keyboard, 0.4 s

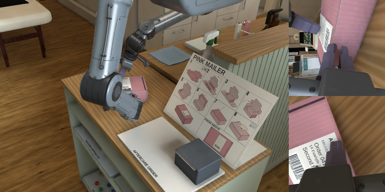R -113 717 1233, -39 91 11, 5 -10 99, 0. L -86 736 1091, -13 34 93, 5 94 -34, 12. Base. Camera 801, 0 56 83, 100 -1 0

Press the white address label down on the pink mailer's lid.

R> d3 f1 s17 L> a1 f11 w6
